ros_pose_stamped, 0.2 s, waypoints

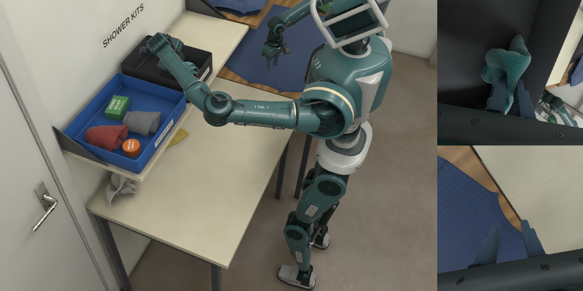R 389 -331 938, -1 1 -100, 33 94 1, 34. L 604 108 1205, 3 -60 -80, 1 -80 60, 13. Base. Camera -87 1227 2255, 28 -59 -76, -91 -42 -1
right_pose: {position: {x: 0.3890, y: -0.3314, z: 0.9376}, orientation: {x: -0.167, y: -0.986, z: -0.005, w: 0.004}}
right_gripper: {position: 0.0344}
left_pose: {position: {x: 0.6045, y: 0.1080, z: 1.2052}, orientation: {x: 0.948, y: 0.011, z: 0.014, w: 0.317}}
left_gripper: {position: 0.0126}
base: {forward: 0.0000, left: 0.0000, turn_left: 0.000}

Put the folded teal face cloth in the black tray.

left_pose: {position: {x: 0.6046, y: 0.1127, z: 1.2015}, orientation: {x: 0.954, y: 0.008, z: 0.009, w: 0.301}}
left_gripper: {position: 0.0099}
